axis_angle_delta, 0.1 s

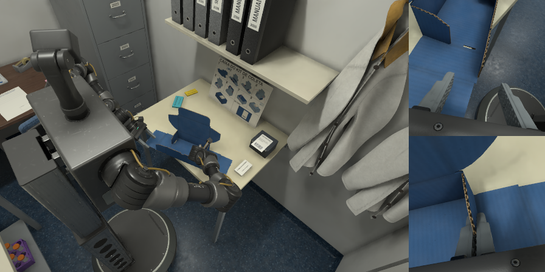R 551 -49 25, 56 26 -79, 41 -91 0, 2. L 344 199 60, 36 -65 -67, -88 -48 0, 66. Base. Camera -15 -596 1138, 45 45 -77, 75 -65 5

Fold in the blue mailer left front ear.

right position: 0.0 -0.1 -0.3; rotation: -0.95 0.24 0.17 0.2; gripper: 0.0
left position: -4.4 -3.2 -0.4; rotation: -0.49 0.80 -0.35 0.5
base: 0.0 0.0 0.0
